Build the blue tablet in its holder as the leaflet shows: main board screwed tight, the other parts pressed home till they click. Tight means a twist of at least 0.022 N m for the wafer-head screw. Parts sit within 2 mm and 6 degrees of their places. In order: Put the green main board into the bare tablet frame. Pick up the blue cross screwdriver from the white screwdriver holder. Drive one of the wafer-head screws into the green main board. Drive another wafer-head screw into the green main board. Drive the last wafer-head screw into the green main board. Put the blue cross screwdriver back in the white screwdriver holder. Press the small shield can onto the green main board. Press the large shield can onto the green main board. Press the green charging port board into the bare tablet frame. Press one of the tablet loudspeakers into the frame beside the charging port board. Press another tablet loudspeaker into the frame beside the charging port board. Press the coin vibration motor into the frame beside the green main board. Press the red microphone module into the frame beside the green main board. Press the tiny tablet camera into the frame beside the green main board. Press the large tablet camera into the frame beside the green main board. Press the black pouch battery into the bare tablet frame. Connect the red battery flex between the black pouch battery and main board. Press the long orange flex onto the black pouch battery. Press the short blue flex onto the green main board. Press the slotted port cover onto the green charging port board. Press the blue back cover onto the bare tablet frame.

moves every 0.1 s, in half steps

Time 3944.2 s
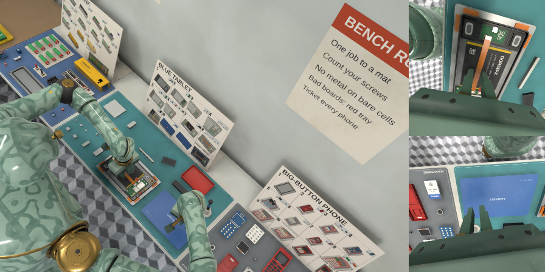C557 R527800339500600500417500555013e530725269 L468812392501600500569500572018e411743439

L451500570
L458500558
L470502540
L483504525
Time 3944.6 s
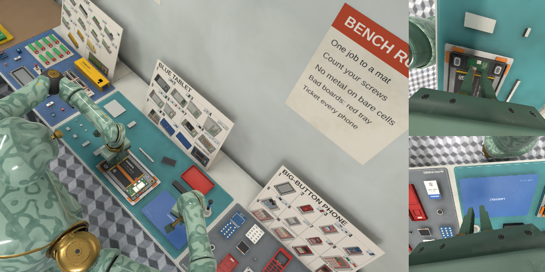C557 R527800339500600500417500555013e530725269 L458812406501600500569499572018e398742446

L493506512
L497506503
L498506499
L499506497
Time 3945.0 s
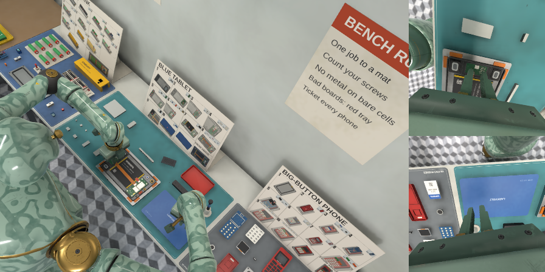C557 R527800339500600500417500555013e530725269 L457813409501600500569499572018e397743447

hold
hold
hold
L500506500
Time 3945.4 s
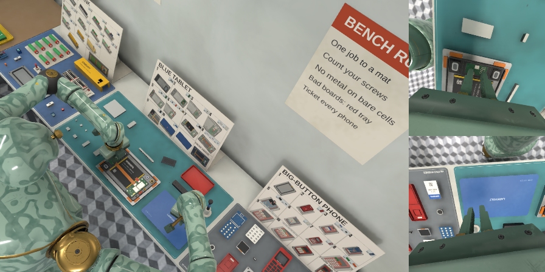C557 R527800339500600500417500555013e530725269 L457814409501600500569499572017e397743447

L500508500
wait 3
L498510499
L498512499
hold
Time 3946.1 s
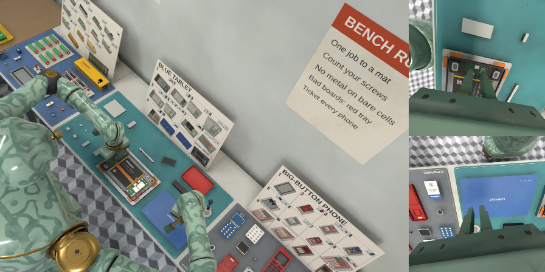C557 R527800338500600500417500555013e530725269 L457814409501600500569499572018e397743447

L500514500
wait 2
L498506499
L499498497500500500516
L497488492
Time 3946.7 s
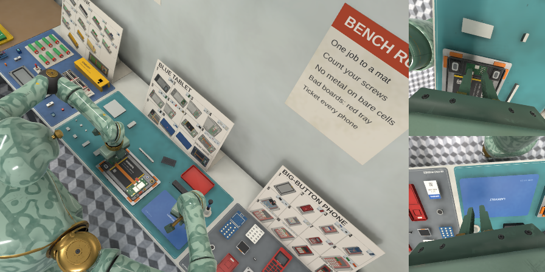C557 R527800339500600500417500555013e530726269 L457813408500600500569500572034e397743447

L495478485
L494476482
L494482482500498500500
L497490488
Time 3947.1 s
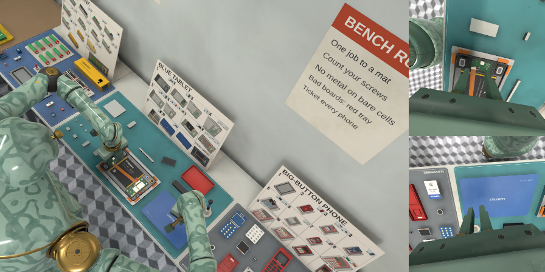C557 R527800339500600500417500555013e530725269 L456809405501600500569500573034e398740447

hold
hold
L500500500
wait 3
L513502486500496500487
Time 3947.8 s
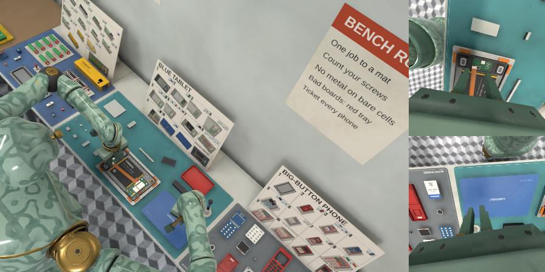C557 R527800339500600500417500555013e530725269 L456809405501600500569500573032e398740447

L529506473500492500500
L540508463502488501500
L544510458502486501500
L537508464500488500500
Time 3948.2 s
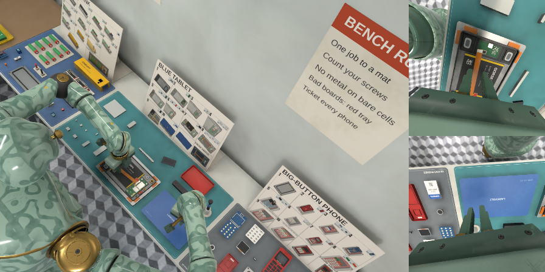C557 R527800339500600500417500555013e530725269 L465811396500600500562500578021e408741441

L526506474499492497500
L514502487
hold
L498498499500500500500
hold
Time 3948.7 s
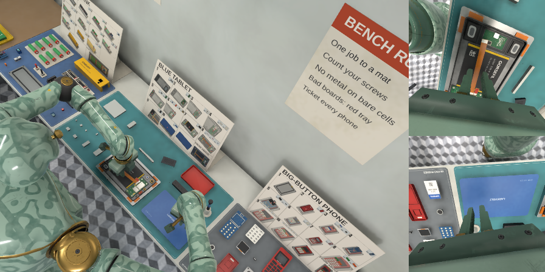C557 R527800339500600500417500555013e530725269 L467811394501600500560500580021e412742439

hold
L500500500
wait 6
L498504499
L498510499
